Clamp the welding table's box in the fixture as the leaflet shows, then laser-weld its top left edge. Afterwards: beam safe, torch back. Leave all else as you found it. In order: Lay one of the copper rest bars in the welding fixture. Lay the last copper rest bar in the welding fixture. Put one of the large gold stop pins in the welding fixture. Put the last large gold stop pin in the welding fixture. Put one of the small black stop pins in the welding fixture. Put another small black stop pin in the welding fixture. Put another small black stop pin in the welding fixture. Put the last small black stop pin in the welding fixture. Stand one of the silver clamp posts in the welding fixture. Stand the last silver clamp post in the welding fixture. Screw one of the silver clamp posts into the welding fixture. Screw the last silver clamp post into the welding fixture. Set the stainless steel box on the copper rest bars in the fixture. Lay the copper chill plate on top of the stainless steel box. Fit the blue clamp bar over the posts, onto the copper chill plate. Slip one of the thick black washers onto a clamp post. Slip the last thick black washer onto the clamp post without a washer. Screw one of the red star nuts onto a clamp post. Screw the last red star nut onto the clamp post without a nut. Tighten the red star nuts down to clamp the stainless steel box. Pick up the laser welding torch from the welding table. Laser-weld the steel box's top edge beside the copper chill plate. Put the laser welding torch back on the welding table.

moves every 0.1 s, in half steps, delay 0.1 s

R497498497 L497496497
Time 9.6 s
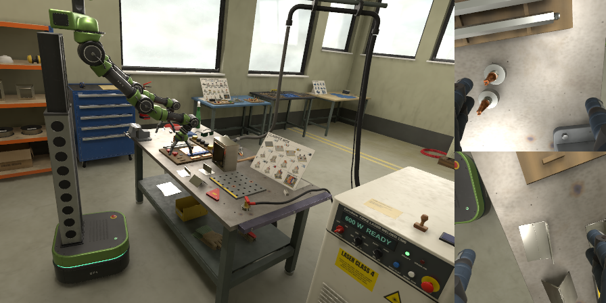C521 R434678691500600500591500541126t500425646i512574647m488574647e380592655 L385678801500600500409500459126t500575645i512426647m488426647e334591761

E490501
E465504
E431509
E401513
E386515
E391514
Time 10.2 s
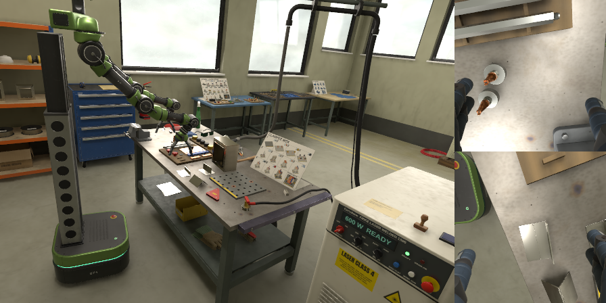C521 R434679691500600500591500541126t500425646i512574647m488574647e380592655 L385678801500600500409500459126t500575645i512426647m488426647e334591761

L497498497 E417510
hold
hold
hold
hold
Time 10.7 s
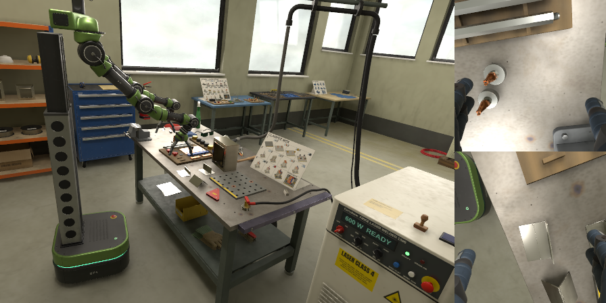C521 R434678691500600500591500541126t500425646i512574647m488574647e380592655 L385678801500600500409500459126t500575645i512426647m488426647e335591761

hold
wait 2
R531486490505504490500t500507500i500493500m500493500 L503498492500516500500t500492500i500508500m500508500
R563476480509508481500t500512500i500488500m500488500 L507500484500532500500t500488500i500512500m500512500
R598466471518514465500t500511500i500489500m500489500 L514500475500552500500t500489500i500511500m500511500
R608464467525518458500t500510499i500490499m500490499 L516502469502564500500t500489500i500511500m500511500
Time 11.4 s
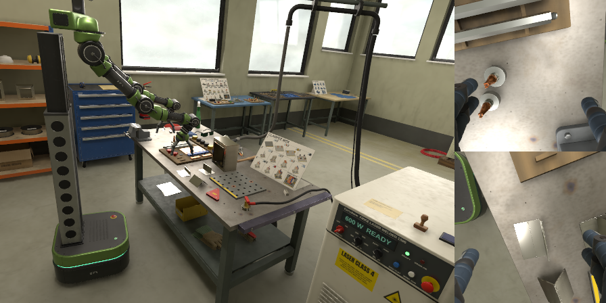C521 R440676689506600503592493538113t500434646i512564647m488564647e381593653 L385679800500600500405500469113t500566646i512436647m488436647e335591759

R602466467525518454500t500511500i500490500m500490500 L520502465502572500500t500492500i500506500m500506500
R586468472521516457500t500508501i500494501m500494501 L520502465502574500500t500491501i500506501m500506501
R553478482514510469500t500502500i500498500m500498500 L520502469500566500500t500499500i500502500m500502500
Rt500507500i500495500m500495500 L516502475500554500500t500497499i500503499m500503499
Rt500520499i500484500m500484500 L509500485500534500500i500503499m500503499
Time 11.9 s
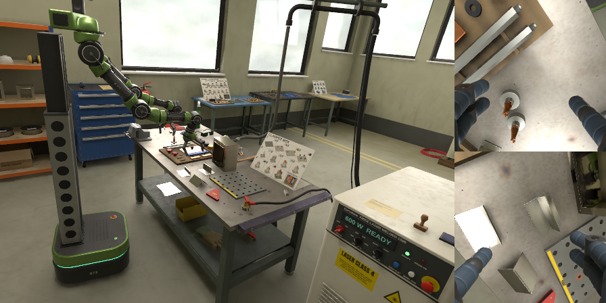C521 R459670684534593515590463525092t500445646i512554647m488554647e377599645 L390680793500600500402500519094t500556646i512445647m488445647e335595751

Rt500503500i500498500m500498500 L503500492t500491500i500506500m500506500
Rt500494499i500504499m500504499 Lt500477499i500518500m500518500
Lt500502500i500499500m500499500
Li500495500m500495500
hold
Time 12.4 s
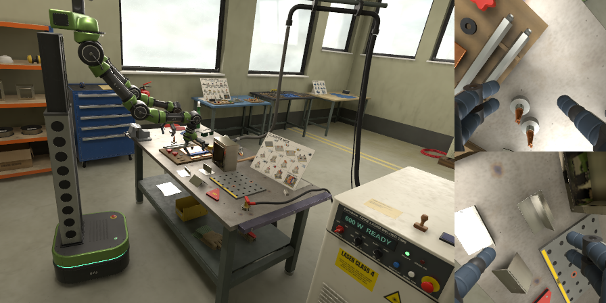C521 R460670684536592515589461524087t500448645i512552646m488552646e377599645 L391680792500600500404500529074t500545646i512454647m488454647e335596750

hold
Lt500501500
R496498498 L496496498
hold
hold
hold
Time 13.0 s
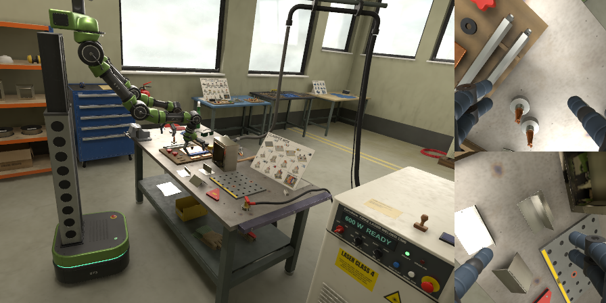C521 R460670684536592515589461524089t500447645i512553646m488553646e377599645 L391680792500600500404500529088t500553646i512448647m488448647e334596750

hold
B502499500
B508495499
B518490499
R502500498 B527485498
B536481497
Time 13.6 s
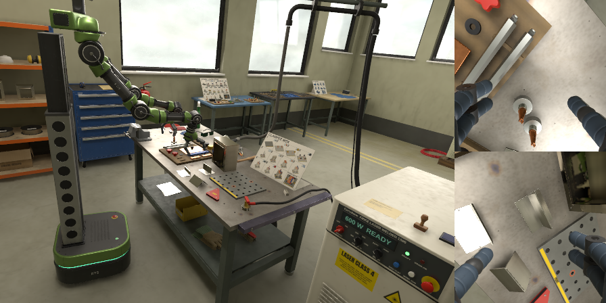C521 R464669683536592515589461524089t500447645i512553646m488553646e384599644 L395679791500600500404500529088t500553646i512448647m488448647e342596749

B542476497
B548473497
B550472496
B551472496
B550472496
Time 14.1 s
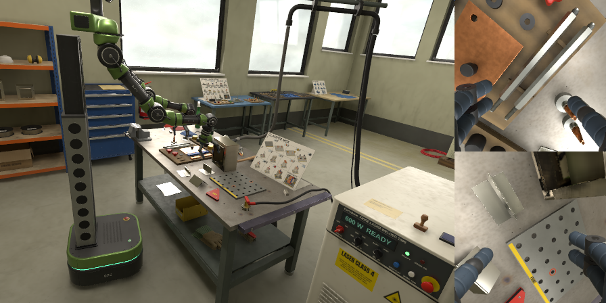C521 R492670679536592515589462523089t500447645i512553646m488553646e411599640 L425680787500600500405500530088t500553646i512448647m488448647e370596746

B548473496
B544475496
B538479497
B531483498
B522488499
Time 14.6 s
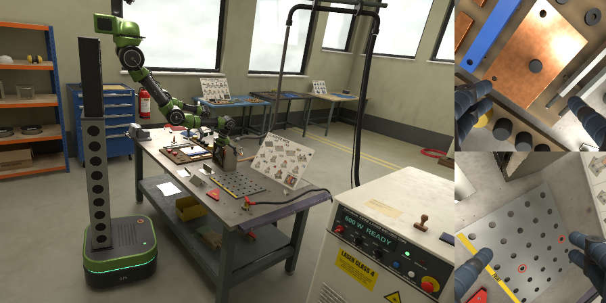C521 R518671673536592515590462522089t500447645i512553646m488553646e434600636 L452680783499600500405499532088t500553646i512448647m488448647e395597742

B512493499
hold
hold
hold
hold
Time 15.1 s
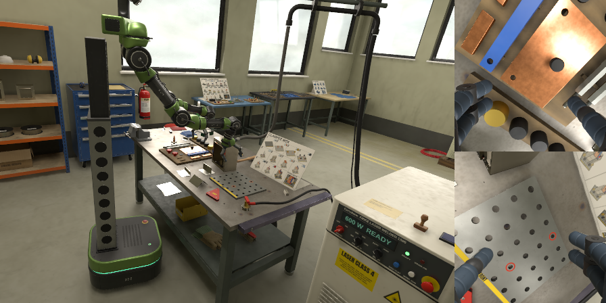C521 R522670672536592514590461522089t500447645i512553646m488553646e438600635 L456679782500600500405500532088t500553646i512448647m488448647e398597741

hold
hold
hold
hold
hold
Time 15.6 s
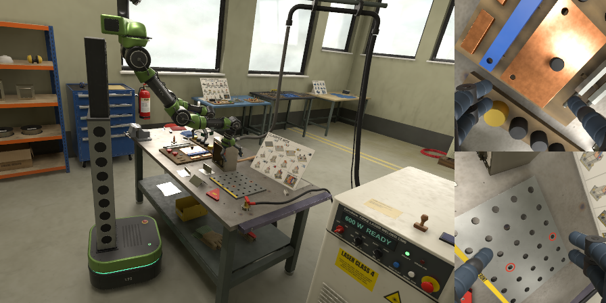C521 R522670672536592514590462522089t500447645i512553646m488553646e438600635 L457680782499600500405499532088t500553646i512448647m488448647e399596742

hold
hold
hold
L498500498
R498508498e504506502 L498508498e506506502
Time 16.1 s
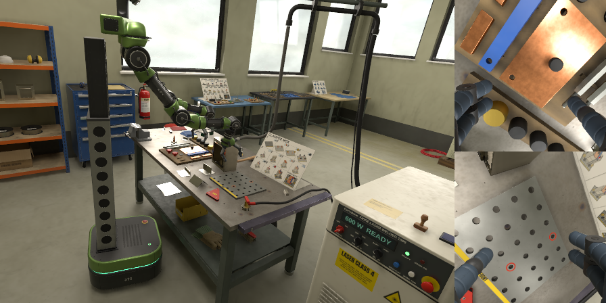C521 R522670673536592514590462522089t500447645i512553646m488553646e438599635 L457680782500600500405500532088t500553646i512448647m488448647e399596742

R496524498e504524502 L496524498e506522502
R496544498e504540502 L496542498e506538502
R498550500e506548502 L496550500e506546502
R500546500e506546502 L498546500e506544502
R500530500e506530502 L498530500e506530502
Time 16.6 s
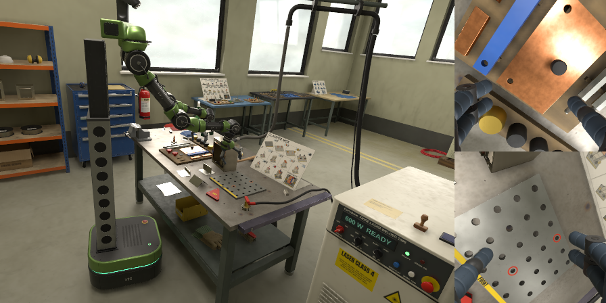C521 R522677672536592514590462522089t500447645i512553646m488553646e438607635 L457687782500600500405500532088t500553646i512448647m488448647e399604742

hold
hold
R496498498
hold
hold
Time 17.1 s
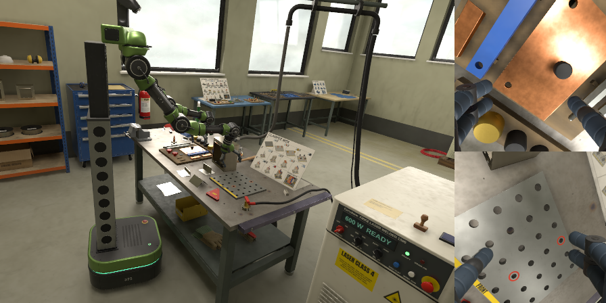C521 R522680672536592514590461522089t500447645i512553646m488553646e438610635 L457690782500600500405500532088t500553646i512448647m488448647e399607742

hold
R494484506502480494500 L504486498500520500500
R488468512504458488500 L508476496498540500500
R477450519505436482500 L512464494496564500500
R467438525503422480500 L512456492496576500500
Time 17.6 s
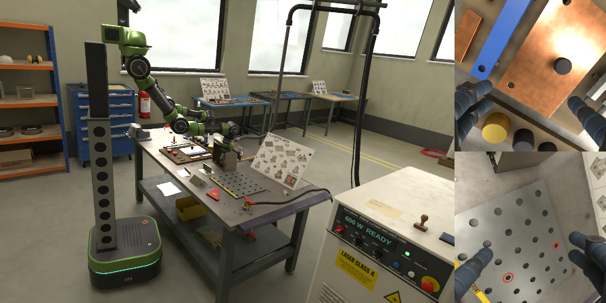C521 R521676674537590523582457537089t500447645i512553646m488553646e434612634 L458687782500600499413500548088t500553646i512448647m488448647e397609740

R455434530501414480500 L514454493498584500500
R445434536499410482500 L514454495498588500500
R436440546495410484500 L514458495498590500500
R430444553493410484500 L514458495498590498500
R426452561491410486500 L514458495498590498500
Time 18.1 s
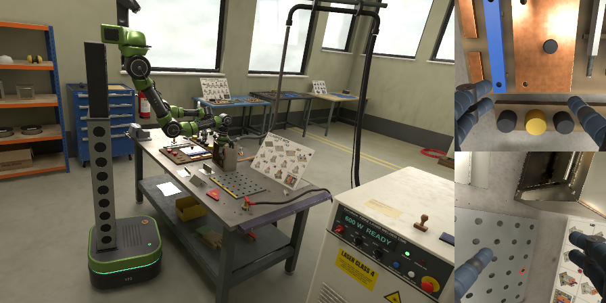C521 R510663683527586543537449578089t500447645i512553646m488553646e424618634 L462678780498600497458502591088t500553646i512448647m488448647e389615734

R421458567488410488500 L514458497498588498500
R419468571488410488500 L512458496498588498500
R419474575486408489500 L512458496500588498500
R421482575486408489500 L514458497500590498500
R421488575486408489500 L514456497500590498500
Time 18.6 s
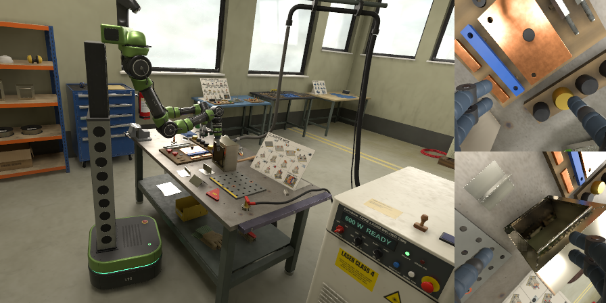C521 R493656698504589546476456587089t500447645i512553646m488553646e418619638 L465669780497600497522503598088t500553646i512448647m488448647e382619732

R423496575488410490500 L516454497500588496500
R425504573488410488500 L516454497502586494500
R427510571486410487500 L514458497502576494500
R431514569487410485500 L514464499504564494500
R433520565487410485500 L508476498502540496500
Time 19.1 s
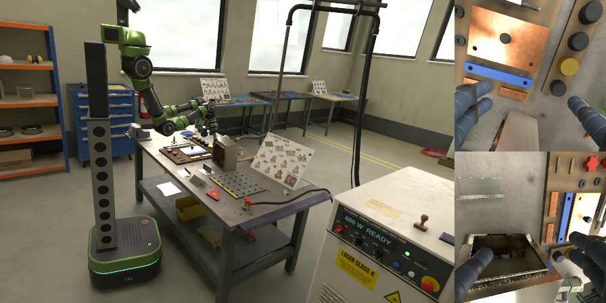C521 R477657714485593533424468556089t500447645i512553646m488553646e414619644 L468660779499600499572501569088t500553646i512448647m488448647e379621732

R438526564489410486500
R442532560489412484500 L500496498
R446538560489412482500 L498498498500502500500
R452546558491412480500
R456556558491412478500 L498498498
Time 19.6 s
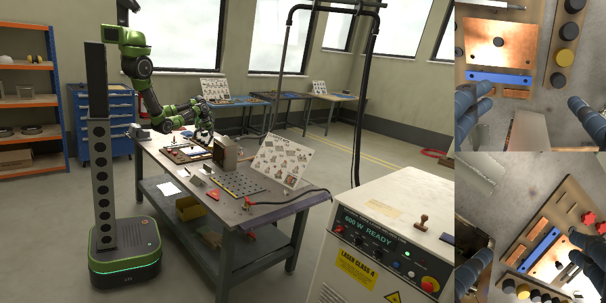C521 R465665727482598512402482499089t500447645i512553646m488553646e409619649 L469659779500600500579500562088t500553646i512448647m488448647e378621732

R460570558493412476500
R464584559493416474500
R470598551497426474500
R478608541499440478500
R487604526501462484500
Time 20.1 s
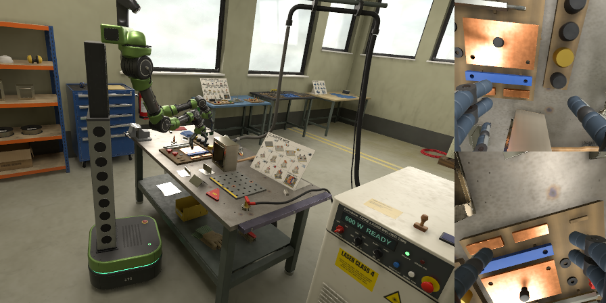C521 R458682738496600499416497445089t500447645i512553646m488553646e405618653 L469659780500600500579500562088t500553646i512448647m488448647e378621732

R494588512502480492500
R498556504
hold
hold
R498500496
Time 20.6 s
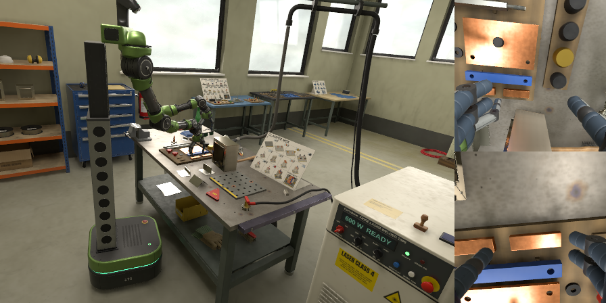C521 R458694740500600500422500438089t500447645i512553646m488553646e406617655 L469659780500600500579500562088t500553646i512448647m488448647e378621732

hold
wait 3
R500498496
L500498496
hold
R500498498
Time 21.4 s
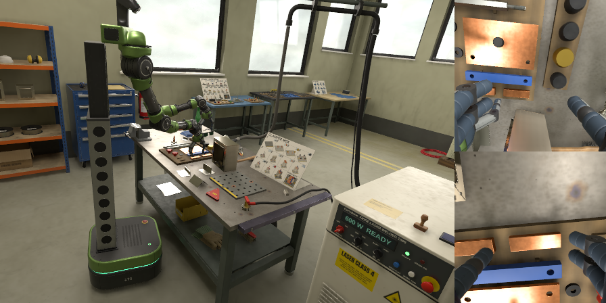C521 R458694740500600500421500438089t500447645i512553646m488553646e406617654 L469659779500600500579500562088t500553646i512448647m488448647e378621732

hold
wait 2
R490476500 L500468488
R484458501 L503434480502500498500
R482464501 L505400470
R486486499 L505386464
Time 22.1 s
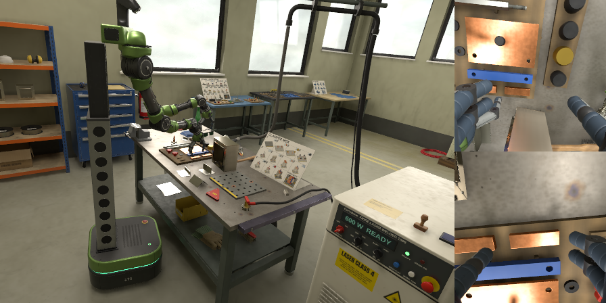C521 R457691740500600500421500438089t500447645i512553646m488553646e404618653 L470653778500600500579499562088t500553646i512448647m488448647e380620732

R492504498 L505380462
L505380462
L505386464498500502500
L505400468
L503432478
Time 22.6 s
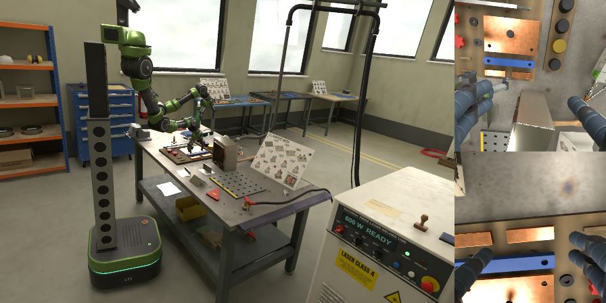C521 R455691741500600500421500438089t500447645i512553646m488553646e404618653 L471629771501600501579499562088t500553646i512448647m488448647e388616732

L501464486
hold
hold
hold
R498530498
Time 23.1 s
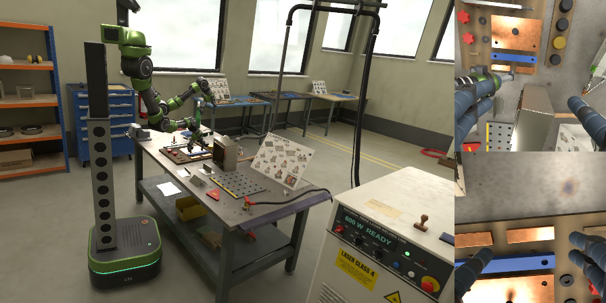C521 R455691741500600500421500438089t500447645i512553646m488553646e404618653 L471623769500600500579500562088t500553646i512448647m488448647e390615733

R498558498
R498576498
R500568500
R498546498
hold
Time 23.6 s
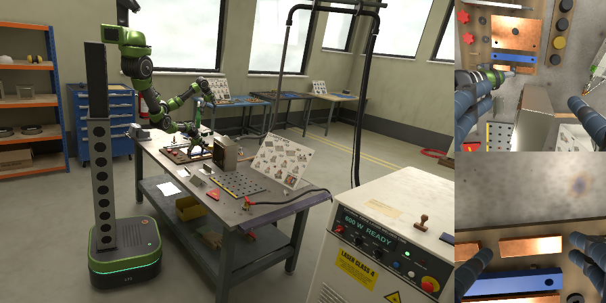C521 R456703741500600500421500438089t500447645i512553646m488553646e406615657 L471623769500600500579500562088t500553646i512448647m488448647e390615733

L498498498
hold
hold
hold
Rt500506500i500494500m500494500
hold
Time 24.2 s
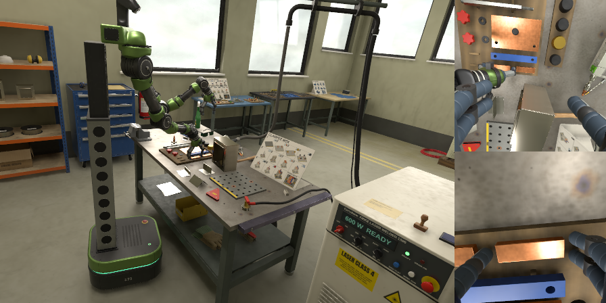C521 R455704741500600500421500438088t500447645i512553646m488553646e406615658 L471623769500600500579500562088t500553646i512448647m488448647e390615733

Rt500506500i500494500m500494500
Rt500506500i500494500m500494500
Rt500501500i500494500m500494500
Rt500507500
Rt500522498i500484500m500484500
Rt500535493i500475497m500475497
R500486498t500537491i500471496m500471496 L502520492
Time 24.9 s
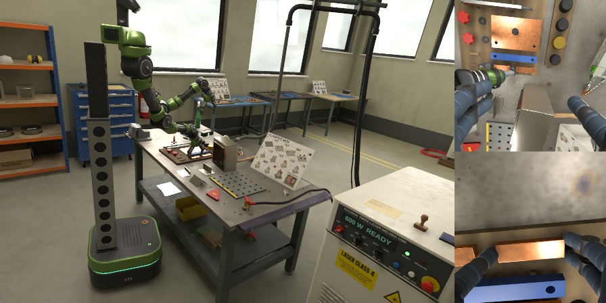C521 R455704741500600500421500438074t500455645i512546646m488546646e406615658 L471623769500600500579500562088t500553646i512448647m488448647e390615733

R500460498t500537490i500469495m500469495 L509560484
R505434484 L513602474502498502500
R514414460t500536491 L513632468
R525414429 L511644464502500500500
R532426403498500500500 L509650466
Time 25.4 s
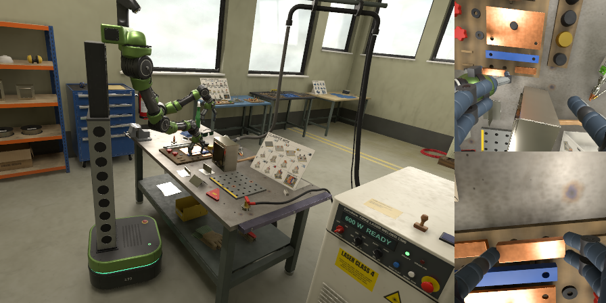C521 R457692736500600500421500438073t500456645i512546646m488546646e404620649 L474643765499600501578500563088t500553646i512448647m488448647e384619729

R538444387 L509652466
R545456380 L507652466498500498500
R549466384 L505650470
R548470392500498500500 L503646474
R539478415 L501630480
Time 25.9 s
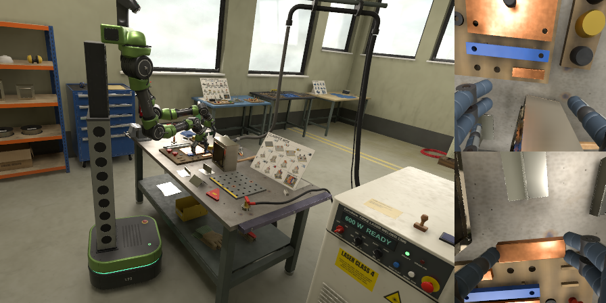C521 R467683712500600500421500438073t500456645i512546646m488546646e400626633 L476675758499600500578501562088t500553646i512448647m488448647e379622725

R524486449 L500608488
R509492478500500500500 L498574494
L498540498
R498498500
hold
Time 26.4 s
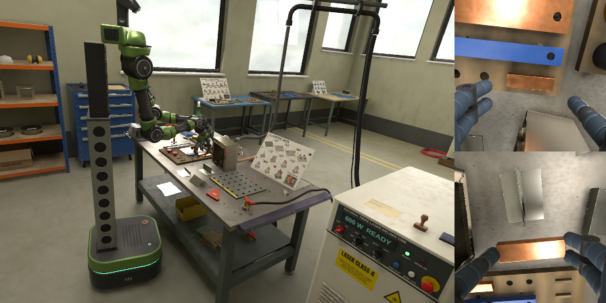C521 R470681706500600500422500438073t500456645i512546646m488546646e399627630 L476690757500600500578500562088t500553646i512448647m488448647e379621725

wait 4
L500498500
hold
hold
L498498500
hold
